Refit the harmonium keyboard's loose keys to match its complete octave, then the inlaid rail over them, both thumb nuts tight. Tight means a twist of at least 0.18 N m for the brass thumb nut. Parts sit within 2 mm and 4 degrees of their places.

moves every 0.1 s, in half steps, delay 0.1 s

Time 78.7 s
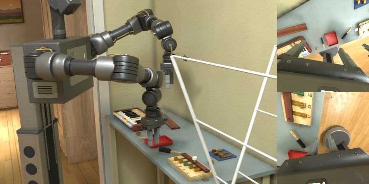C513 R509648621500600500431500428030e484554572 L535600703500600500476500403110e509514756

hold
R502500495500502500500 L498504497500504500460
R507500487500504500500 L501512493500514500460
R518500467500512500500 L501528481500534500460
R533500445500520500500 L500542468500556500460
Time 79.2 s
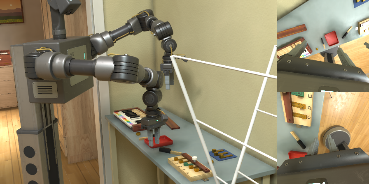C513 R510648618500600500428500430030e483554570 L535602702500600500467500406088e510515755

R549500415500532500500 L499552453500580500460
R558500396500538500500 L500556443500596500460e519518441
R563500387499542498500 L500558438500604500471e518518435
R563500387499542498500 L500558438499608498500e516518431
R555500402499536498500 L500558438499608498500e515522429
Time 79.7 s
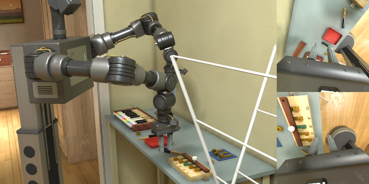C513 R524648595500600500411500455030e479554562 L536615689500600500411500455030e515520741

R545500422500528500500 L500558438499608498500
R528500452500518500500 L500558438500608500500
R515500473500510500500 L501556440500608500500
R506498490499504498500 L499558441500610500500e507540432
L498558439499610498500e505542435
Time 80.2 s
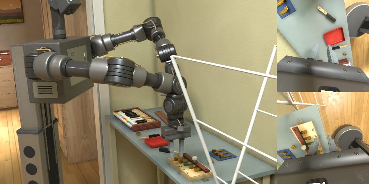C513 R530648583500600500405500468030e479555561 L536629674500600501409499542030e518527724

L500558438497608499500e504550438
L500556438500608500500e500552436
L500556438500606500500e498554439
L498556439499608498500e493556435
L500556438499608498500e490552437
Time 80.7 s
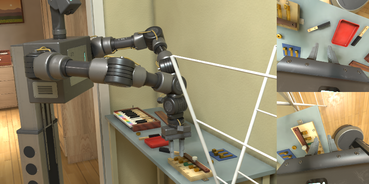C513 R530648583500600500405500468030e479554561 L536643659500600500477500597030e518540708

L499552441500606500500e488552438
L499550445500598500500e485554442
L500546452497584499500e484546452
L501550465499560498500e484550463
L500548479499536498500e491552475
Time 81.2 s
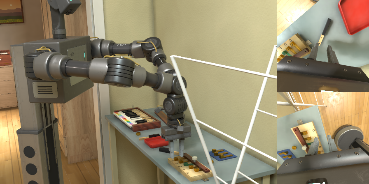C513 R531647583500600500405500468030e479554561 L536655647500600500549500587030e514552694

L498540492500518500500
L501520497
L501510502
hold
hold
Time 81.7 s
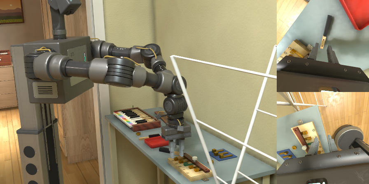C513 R530647583500600500405500468030e479554561 L536661646500600500555500583030e513558693

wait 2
L500506500500500500493
L500514500
L497528499
L499536498e493542499
L500536500e493542499
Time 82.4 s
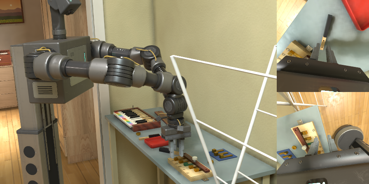C513 R530648583500600500405500468030e479555561 L536666646500600500556500583023e512562692

L501526502e495528498
L500512500
R498500501 L498504501499500498477
hold
hold
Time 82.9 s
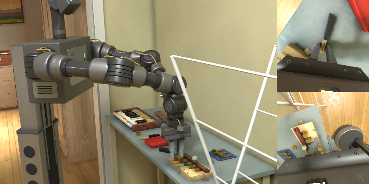C513 R530648583500600500405500468030e479555561 L536669646500600500555500583012e512566692

hold
L500498500
L500490500
L499478503500498500500
L495452516500496500500
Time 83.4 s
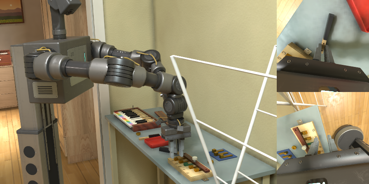C513 R530648583500600500405500468030e479555561 L536668646500600500555500583011e512564693

L492428534500492500500
L484418569501484502500
L476428601501478502500
L470456627501472502500
L467480638501470502500e521478640
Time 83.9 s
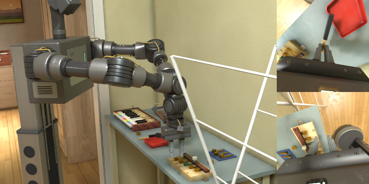C513 R530648583500600500405500468030e479555561 L532652663501600500543500590011e520552715

Re500502500 L466496643501468502500e509488642
L464500644501468502500e499492641
L464500644501468502500e490496641
L464500644501468502500e478498641
L465500646500468500500e468494642
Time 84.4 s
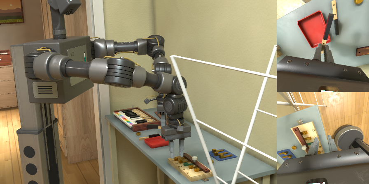C513 R530648583500600500405500468030e479555561 L523651698500600500518500598011e519550749

L465502646500468500500
L466500643500468500500
L464500644501468502500
L465500641501468502500
L465500641501468502500
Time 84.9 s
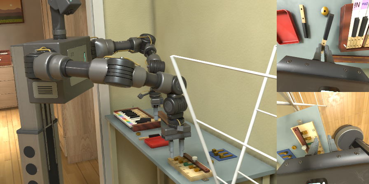C513 R530648583500600500405500468030e479555561 L515651732500600500491500600011e504550783

L465500641500468500500
L466500639500468500500
L470504622500472500500
L476510603503476501500
L484522569502484499500
